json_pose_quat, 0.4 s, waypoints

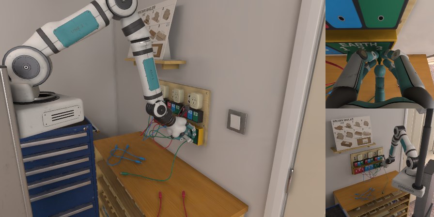R 587 -307 204, 67 -31 -68, -74 -31 -59, 21, tips 0 -18 147, 17 -5 147, 10 14 147, 12 -17 93, -16 -5 147. Camera -250 -697 593, 81 53 -26, 55 -84 2
{"arm": {"position": [0.587, -0.307, 0.204], "rotation": [0.101, -0.709, 0.579, -0.389], "gripper": 0.021, "thumb": [0.000, -0.018, 0.147], "index": [0.017, -0.005, 0.147], "middle": [0.010, 0.014, 0.147], "ring": [0.012, -0.017, 0.093], "little": [-0.016, -0.005, 0.147]}}

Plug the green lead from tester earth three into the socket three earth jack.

{"arm": {"position": [0.520, -0.275, 0.236], "rotation": [0.107, -0.718, 0.568, -0.387], "middle": [0.009, 0.014, 0.147], "ring": [0.013, -0.017, 0.093], "little": [-0.015, -0.005, 0.147]}}
